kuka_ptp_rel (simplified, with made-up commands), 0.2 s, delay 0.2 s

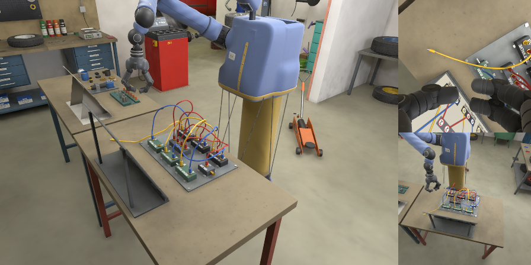R joints 121 15 -114 87 -71 26 18, 854 15 301, 10 5 -99, -81 58 -6, 15, tips 0 -20 158, 15 18 160, -15 18 160. Torso joints 696. Base. Camera 1379 1229 830, -52 -69 -51, -80 60 1

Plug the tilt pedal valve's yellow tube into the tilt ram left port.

PTP_REL {A1 -1.34, A2 -1.09, A3 -2.48, A4 -5.26, A5 -0.36, A6 1.96, A7 13.66}
GRIP(15.5)
